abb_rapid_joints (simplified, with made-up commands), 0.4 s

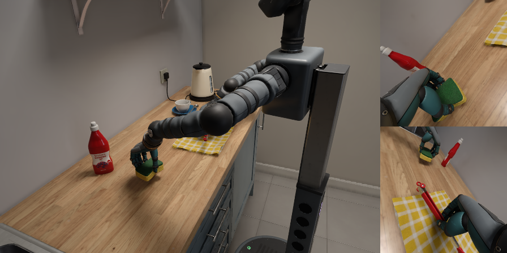R joints 67 34 -92 119 38 -57 48, 380 33 73, 3 4 -100, 67 74 5, 4, tips 19 37 123, 16 57 125, 4 54 124, -12 57 120, -28 54 109. L joints 54 88 -79 99 82 -29 4, 421 393 61, 0 -1 -100, -98 17 0, 45, tips 16 -11 125, 21 -72 126, 4 -70 126, -12 -67 122, -28 -66 110. Torso joints 845. Camera -202 962 639, 53 -72 -45, -82 -58 -4
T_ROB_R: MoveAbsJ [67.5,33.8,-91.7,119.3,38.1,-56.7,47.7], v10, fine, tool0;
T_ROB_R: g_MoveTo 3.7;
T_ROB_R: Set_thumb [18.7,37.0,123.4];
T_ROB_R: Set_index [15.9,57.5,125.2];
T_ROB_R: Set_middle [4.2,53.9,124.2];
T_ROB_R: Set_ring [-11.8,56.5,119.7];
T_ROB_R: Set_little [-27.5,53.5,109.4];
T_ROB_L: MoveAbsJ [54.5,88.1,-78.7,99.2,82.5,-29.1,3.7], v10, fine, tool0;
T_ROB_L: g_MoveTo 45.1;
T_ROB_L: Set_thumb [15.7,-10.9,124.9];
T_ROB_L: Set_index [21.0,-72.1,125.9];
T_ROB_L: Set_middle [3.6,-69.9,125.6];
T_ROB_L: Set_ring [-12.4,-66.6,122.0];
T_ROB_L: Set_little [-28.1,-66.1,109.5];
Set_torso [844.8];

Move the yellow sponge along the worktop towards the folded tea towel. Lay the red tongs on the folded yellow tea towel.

T_ROB_R: MoveAbsJ [63.4,29.1,-94.6,114.0,30.6,-55.2,51.4], v100, fine, tool0;
T_ROB_R: g_MoveTo 0.0;
T_ROB_R: Set_thumb [16.1,63.9,110.4];
T_ROB_R: Set_index [20.0,36.3,116.1];
T_ROB_R: Set_middle [4.7,49.0,122.2];
T_ROB_R: Set_ring [-11.6,57.1,119.9];
T_ROB_L: MoveAbsJ [52.0,84.6,-80.7,97.1,77.2,-25.1,8.2], v80, fine, tool0;
T_ROB_L: g_MoveTo 30.1;
T_ROB_L: Set_thumb [15.0,-18.6,124.6];
T_ROB_L: Set_index [21.0,-69.3,125.6];
T_ROB_L: Set_middle [3.7,-67.8,125.1];
T_ROB_L: Set_ring [-12.9,-64.5,121.8];
T_ROB_L: Set_little [-27.1,-66.5,109.4];
